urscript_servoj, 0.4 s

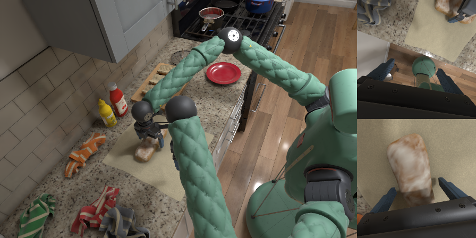R joints 121 6 -117 79 -55 76 -20, 814 161 470, 0 0 -100, -99 15 0, 110. L joints 139 58 -103 114 125 -106 58, 579 302 695, 0 0 -100, 0 -100 0, 110. Torso joints 450. Base. Camera 411 681 1366, 27 -58 -76, -94 -33 -8
servoj([2.1080, 0.0963, -2.0357, 1.3779, -0.9537, 1.3198, -0.3480]) # right
rq_move(0) # right
servoj([2.4184, 1.0109, -1.7991, 1.9832, 2.1742, -1.8437, 1.0044]) # left
rq_move(0) # left
set_torso([0.450])
set_base([0.000, 0.000, 0.0000])

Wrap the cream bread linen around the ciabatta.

servoj([2.1338, 0.0949, -2.0110, 1.3481, -0.9388, 1.3752, -0.3611]) # right
servoj([2.4178, 1.0103, -1.7994, 1.9824, 2.1739, -1.8435, 1.0039]) # left
set_base([0.000, 0.000, -0.0002])
